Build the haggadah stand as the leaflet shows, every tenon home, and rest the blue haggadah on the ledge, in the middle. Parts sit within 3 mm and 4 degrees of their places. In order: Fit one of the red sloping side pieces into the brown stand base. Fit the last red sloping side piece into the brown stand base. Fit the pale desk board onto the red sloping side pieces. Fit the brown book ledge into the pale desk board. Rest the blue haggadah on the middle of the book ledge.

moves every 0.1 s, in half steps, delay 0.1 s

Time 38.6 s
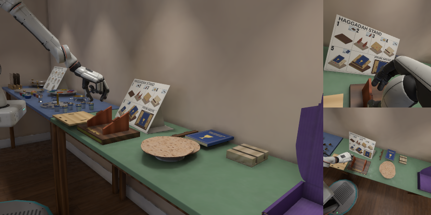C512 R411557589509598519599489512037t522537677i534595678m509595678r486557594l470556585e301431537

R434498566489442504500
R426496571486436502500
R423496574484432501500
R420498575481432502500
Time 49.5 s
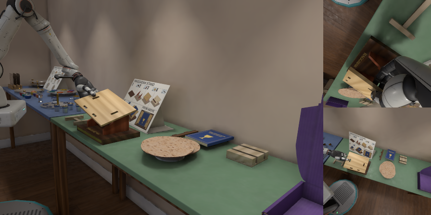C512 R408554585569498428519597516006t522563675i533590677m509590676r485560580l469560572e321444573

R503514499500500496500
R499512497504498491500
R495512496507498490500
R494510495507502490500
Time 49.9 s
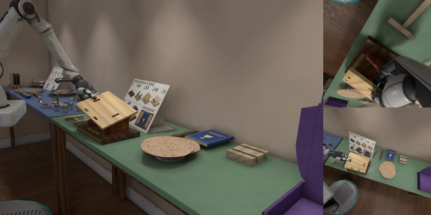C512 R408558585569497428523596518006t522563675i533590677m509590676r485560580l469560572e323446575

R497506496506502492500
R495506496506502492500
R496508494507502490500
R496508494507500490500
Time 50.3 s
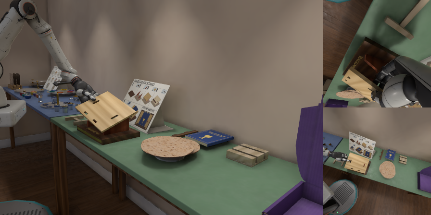C512 R407560585568498426529593523006t522563675i533590677m509590676r485560580l469560572e323446576

R496506494506500492500
hold
hold
hold
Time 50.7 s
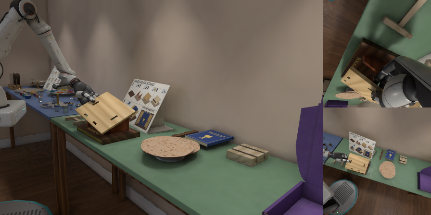C512 R407562584567498426532591527006t522563675i533590677m509590676r485560580l469560572e323446576

R499498497
hold
R499492497496498503500
R501488498493496506500
R502482501490494511500
R504476502489492515500
R501470498490494513500
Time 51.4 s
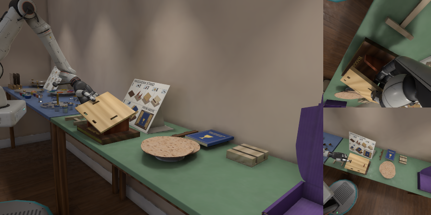C512 R407560585570499428526593524006t522563674i533590677m509590676r485560580l469560572e322445575

R496466494491496509500t504532483m500490497
R494468493493498506500
R493474492
hold
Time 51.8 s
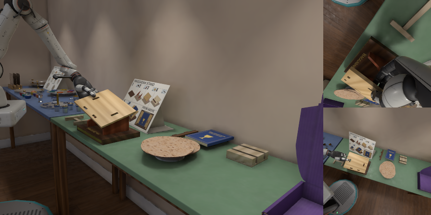C512 R407554585572501431517597520006t522563674i533590677m509590676r485560580l469560572e319442570

R497494496
hold
hold
R503502499
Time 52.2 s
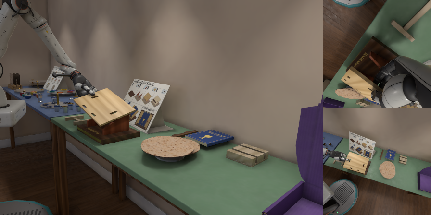C512 R407552584572501431516597519006t522564674i533590677m509590676r485560580l469560572e319441569

R504506500497500496500
R506510501
R504514502
R504514502500498496500
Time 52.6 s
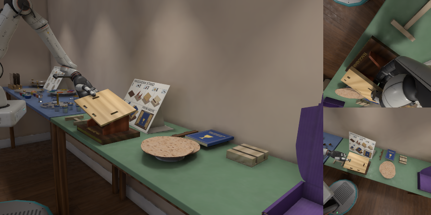C512 R408554585572500431517597518006t522564674i533590677m509590676r485560580l469560572e320442571

R502512501503498495500
R499512497503500493500
R497510496506500492500
R497508496506498492500
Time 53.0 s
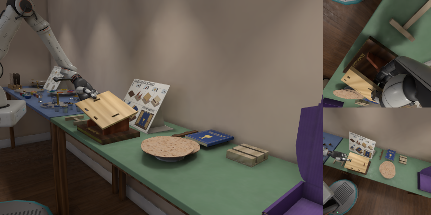C512 R408557585572499431520596520006t522564674i533591677m509590676r485560580l469560572e321444573

R495504496503500493500
hold
hold
hold
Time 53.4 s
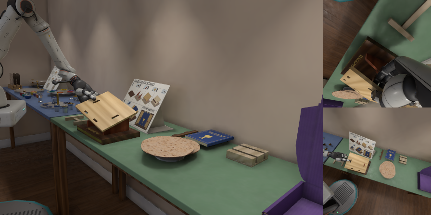C512 R408559585572499431524594524006t522564674i533591677m509590676r485560580l469560572e321444573

R498500495502500496500
R498502495503500493500
R498504495504498491500
R495506496506498492500
R494508495506500492500
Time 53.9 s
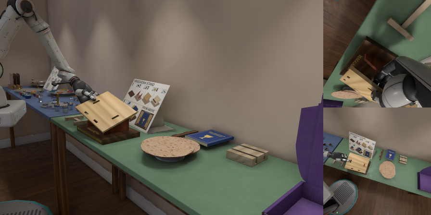C512 R408560585573499431527593526006t522564674i533591677m509590676r485560580l469560572e321444573

R497506496504500491500
R498504495503500493500
hold
hold
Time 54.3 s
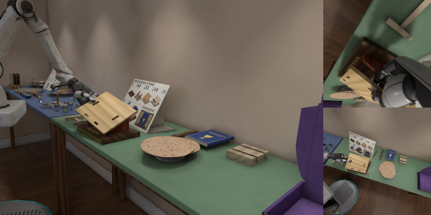C512 R407562584572498431531590531006t522564674i533591677m509590676r485560580l469560572e321444574

R499496497498500499500
hold
hold
R500502500
R501508503
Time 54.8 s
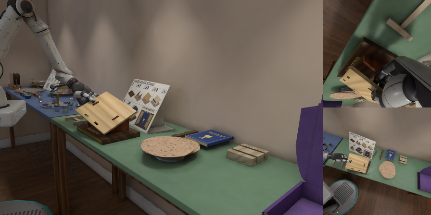C512 R407562584573499431531590531006t522564674i533591677m509591676r485560580l469560572e321444574

R501514507500500500500
R502518510
R504520511500498500500
R505522509501498503500
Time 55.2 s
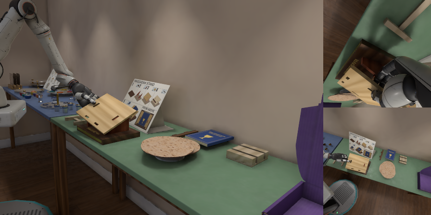C512 R407565586573499431530590531005t522565674i533591677m509591677r485560580l469560572e323446577

R503520508504498502500
R504520506504498502500
R504516506504498502500
R505514504504498502500
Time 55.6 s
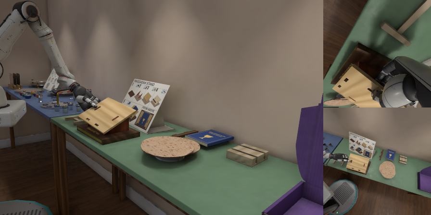C512 R408570588573502432528590533004t522566673i533591677m509592677r485560580l469560572e325449579

R503512504504496502500t504528485i498485495m499487495
R504514502503496504500
R504510502
R504510502
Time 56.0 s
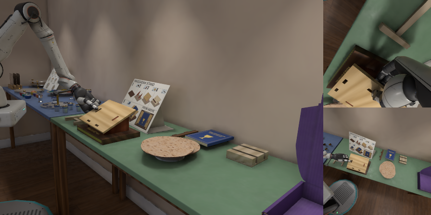C512 R409573590575505433526590535004t521565673i533590677m509591677r485561580l469560572e326450580

hold
Ri499489496m499490496
hold
R501506498
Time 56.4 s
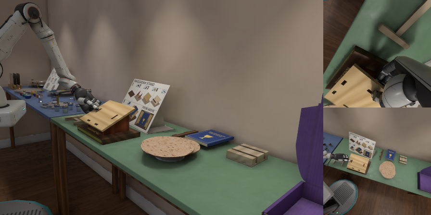C512 R410574590575505434526590536004t521564673i533589677m509590677r485561580l469560572e326450581

R501506498502498501500t506531485
R500504496505496504500
R498500495506496507500
R499498493507494508500
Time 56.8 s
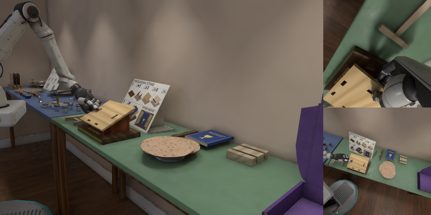C512 R410574590576507435524589538004t521565673i533589677m508590677r485561580l469560572e326449580

R501498494509492509500
R501500494511492510500
R500504496511492510500
R501506498507496508500i498487496m500488495
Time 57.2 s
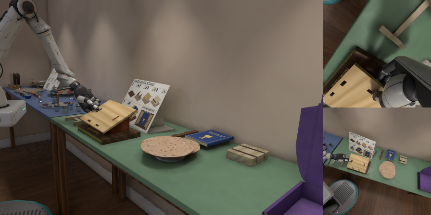C512 R410573590578516440517588545004t521565673i534590677m508591678r485561580l469560572e324445574

R503510499505498504500
R503514499503498504500
R503514499t505527487m500486493
hold
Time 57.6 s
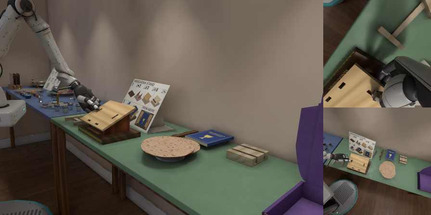C512 R411574590579519441515586548004t520565673i533589677m509591678r485561580l469560572e324444571

hold
hold
hold
R500506496501498503500
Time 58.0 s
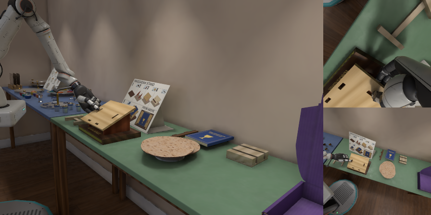C512 R411574591579519441515586548004t520564674i533588676m509589677r485561580l469560572e324444571

R500504496503498504500
R500500496505496504500
R498498495506496505500
R501496494505498504500
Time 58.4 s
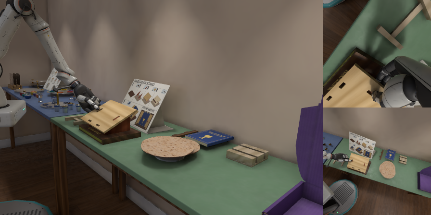C512 R411574590579522443513585550004t520564674i533589677m509590677r485561580l469560572e323443570

R503494495505498504500
R502494496
R499494497
R498496499502500501500
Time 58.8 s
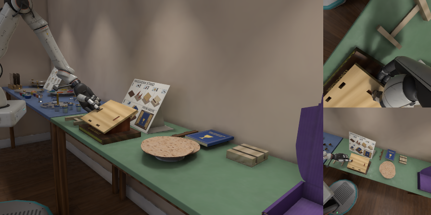C512 R411573590579525445510584553004t520565673i533590677m510591677r485561580l469560572e322441567

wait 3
Rt505526487i498486495
hold
R501498498
R503498499502502501500
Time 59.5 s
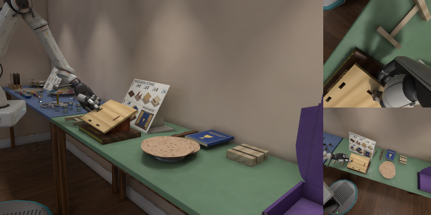C512 R411573590579525445510584553004t520565673i534590677m510591677r485561580l469560572e322441566

R502496501
R502496501
hold
hold
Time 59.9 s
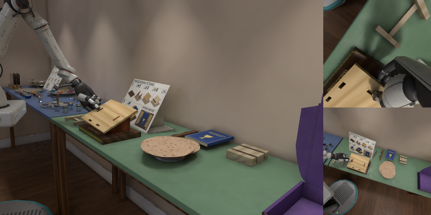C512 R412572590579526444510584553004t520565673i534590677m510591677r485561580l469560572e322441566

Rt504524489
R499500497501500503500t502512495i499493498m499493497
Rt500499500i500501500m500500501
R499498497502500501500m500501500
Rt500498500i500501500m500501500
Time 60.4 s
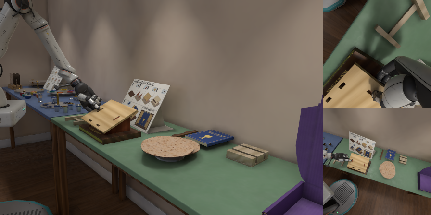C512 R412573590578527444509584553007t520564673i534592677m510593678r485561580l469560572e322441566

Rt500498500i500501500m500502499
Rt500497500i500503500m500503499
Rt500483502i500509500m500508500r500497504l500500503
Rt501479502i500511500m499508500r500497509l501497507
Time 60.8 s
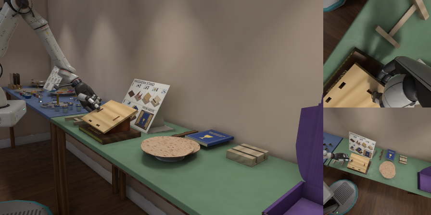C512 R412573590578527444509584554014t520561674i534595677m510597677r485560580l469560573e322441566

Rt501481502m499507500l502495506
Rt501489501i500502500m499502500r500499504l501497506
Ri500499501r500500503l500501504
Rt500497501m500498501r500500503l500501504
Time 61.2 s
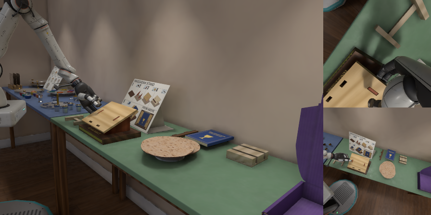C512 R412573590578527444509584554043t521541676i534605677m509605678r486557588l470555580e322441566

R500500500m500497500
R500502500m500496500r500500503
R503504499r500500503l501499501
R503504499i500498500l501499501
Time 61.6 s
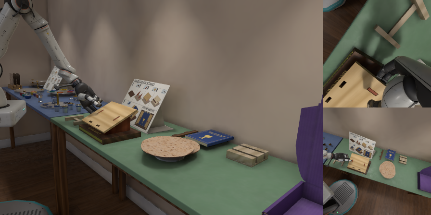C512 R412573591578527444509584554044t521538677i534603678m509603678r486557592l469556584e322441566

R500504500i500497500
R500504500i500496500m500499500
R501504498i500496500m500498500
R501502498i500495500m500497500
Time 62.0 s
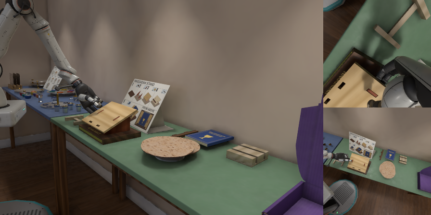C512 R412574591578527444509584554042t521538677i534600678m509601678r486557594l470555585e323442567

Rm500496500
Rm500496500
Rm500497500
hold
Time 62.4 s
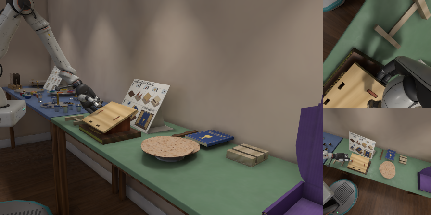C512 R413575591578527444509584554038t521538677i534596678m509597678r486557594l470555585e324442568

hold
R495498502
R489500508
R482498520
R472494531
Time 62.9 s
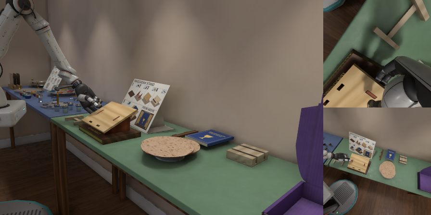C512 R411575593578527444509584554037t521538677i534596678m509596678r486557594l470555585e323442568

R469476534501500498500
R471452528
R477422520502500496500
R482394514504498495500
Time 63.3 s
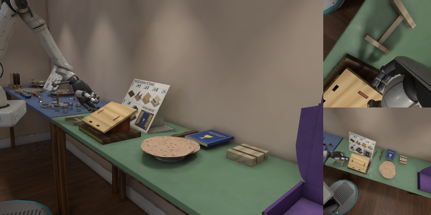C512 R405567600579526444510584554037t521538677i534596678m509596678r486557594l470555585e318440568

R489394508
R497414501499500502500
R506442496496504503500
R512468493496506503500
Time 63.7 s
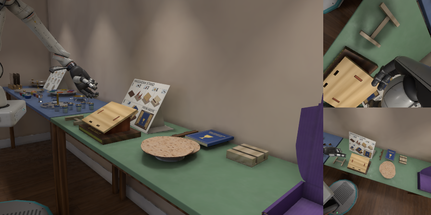C512 R403547602580527446509583556037t521538677i534596678m509596678r486557594l470555585e308434555

R511488492496504503500
R505496494
hold
hold
hold
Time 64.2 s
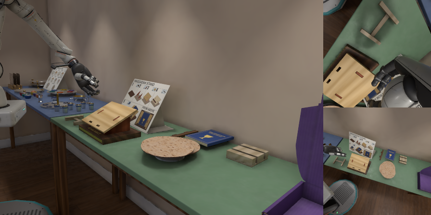C512 R404545601578527444509584554037t521538677i534596678m509596678r486557594l470555585e308434554

B501498500
B503494500
B507488500
R502498496 B510482500
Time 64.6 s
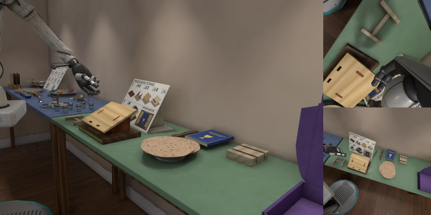C512 R405545599578527444509584554037t521538677i534596678m509596678r486557594l470555585e309434553

B514475500
B517470500
B519465500
B522460499
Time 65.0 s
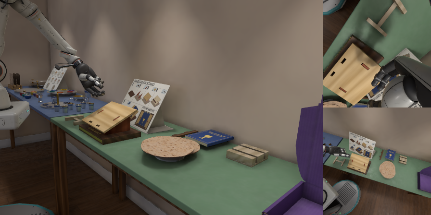C512 R416545590578527444509584554037t521538677i534596678m509596678r486557594l470555585e318434545

B525456499
B527452500
B529448500
B530445500
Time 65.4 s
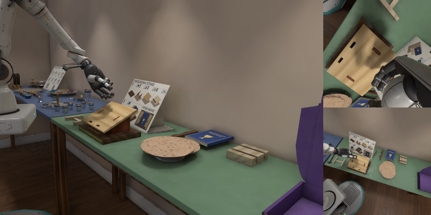C512 R432545575578527444509584554037t521538677i534596678m509596678r486557594l470555585e334434530

B532441499
B533440499
B534439500
B535438500
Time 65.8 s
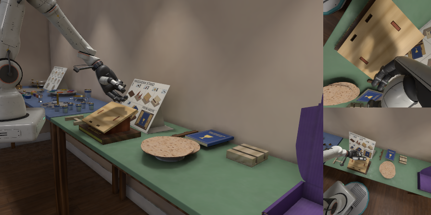C512 R454545554578527444510584554037t521538677i534596678m509596678r486557594l470555585e355434510

B535438499
B535438499
B534439500
B533441500
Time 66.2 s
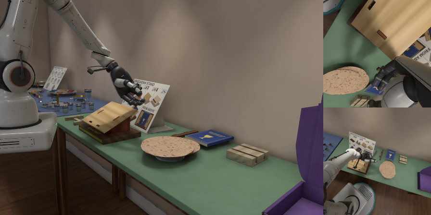C512 R475545535578527444510584554037t521538677i534596678m509596678r486557594l470555585e378434489

B532442500
B530445499
B528449499
B526453500
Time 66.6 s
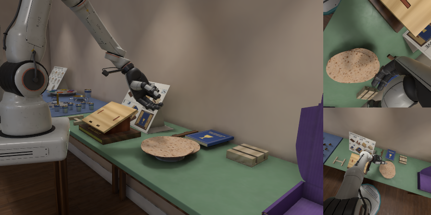C512 R499545513578527444510584554037t521538677i534596678m509596678r486557594l470555585e400434469

B525457500
B522461500
B519467500
B516471500
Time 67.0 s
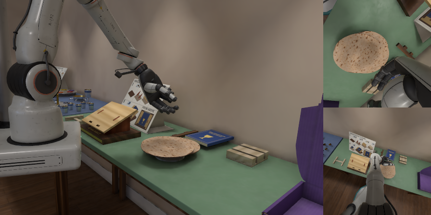C512 R513545500578527444509584554037t521538677i534596678m509596678r486557594l470555585e416434454

B512477500
B509483500
B506490500
B503495500
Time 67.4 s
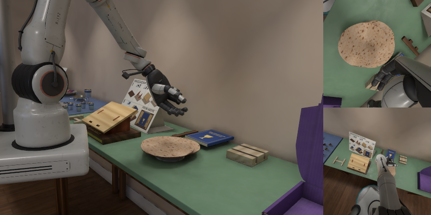C512 R522545491578527444510584554037t521538677i534596678m509596678r486557594l470555585e425434446

hold
hold
hold
hold
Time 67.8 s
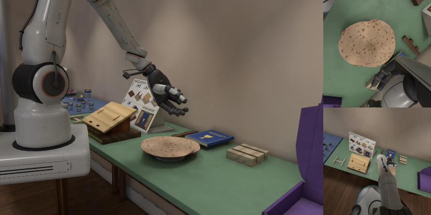C512 R522545491578527444510584554037t521538677i534596678m509596678r486557594l470555585e426434445

R497498507507496499500t500499500i500501500m500501500
R494498522517490497500t500496500i500504500m500504500
R491496544530482496500
R487496562543478498500
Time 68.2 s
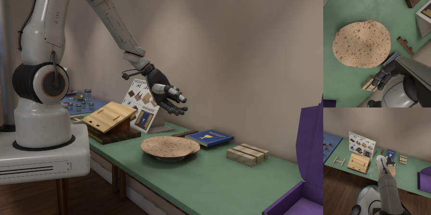C512 R522545495581530450508579561041t521536677i534598678m509598678r486557594l470555585e424433443

R486494573551476504500
R485496579554476512500
R486496582552476520500
R486498582547478526500
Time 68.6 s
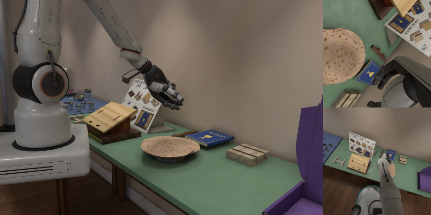C512 R519544514586547479493551586045t521534677i534600678m509600678r486557594l470555585e420431435

R491494577542480528500
R498494556530484521500
R501498531515490516500
R500506515507492514500
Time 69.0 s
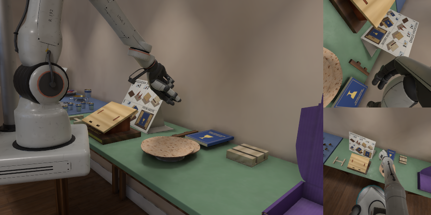C512 R517545529577563504475525594045t521534677i534600678m509600678r486557594l470555585e421432435

R499506513504494515500
R498504514505496513500
R499504517508496512500
R500504515508496512500
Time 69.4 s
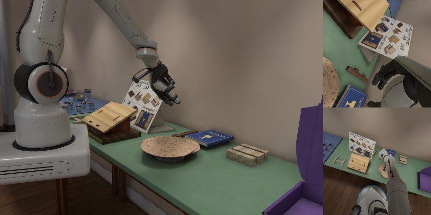C512 R516547533571570508470520593045t521534677i534600678m509600678r486557594l470555585e425432438

R500504515508494512500
R499506517506494511500
R501508518506494516500
R502530525504490530500
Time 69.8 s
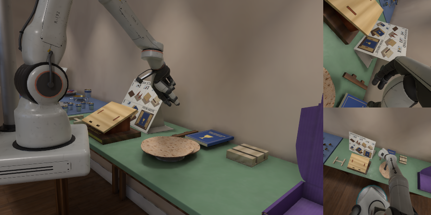C512 R516549537564575514464513593045t521534677i534600678m509600678r486557594l470555585e429433441

R505556533501486545500
R506570534496484551500
R506570529491482549500
R506568525489480543500
